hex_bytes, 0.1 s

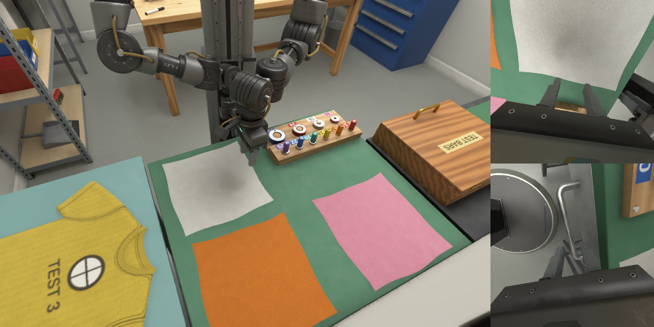R -15 644 677, 13 95 -28, 40 -31 -86, 32. L 22 539 486, 0 100 0, -42 0 91, 43. Base. Camera 1406, 2 76 65, 100 -2 0

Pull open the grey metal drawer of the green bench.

8037FC852800800800B578008008008008008009B2800800800
